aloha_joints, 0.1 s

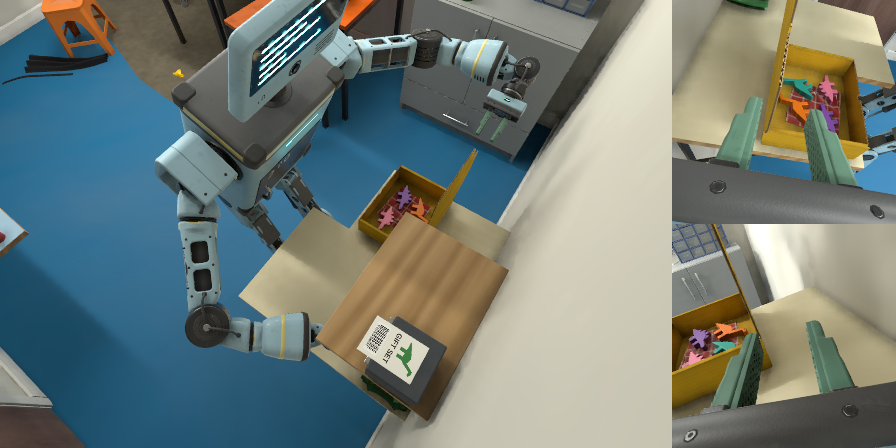R joints 77 49 -78 87 -13 36 -105, 551 -119 927, 26 96 -13, 96 -26 -3, 37. L joints 88 62 -58 59 -43 98 -91, 522 415 1033, 0 -88 -47, -100 0 0, 36. Torso joints 446. Base. Camera 639 -453 1936, -30 35 -89, 80 59 -3
[1.528, 1.080, -1.007, 1.023, -0.746, 1.703, -1.584, 0.33, 1.343, 0.848, -1.362, 1.522, -0.230, 0.626, -1.830, 0.33, 0.446, 0.000, 0.000, 0.000]

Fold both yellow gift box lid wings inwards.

[1.527, 1.081, -1.006, 1.024, -0.745, 1.702, -1.583, 0.33, 1.381, 0.758, -1.384, 1.459, -0.346, 0.733, -1.765, 0.33, 0.446, 0.000, 0.000, 0.000]
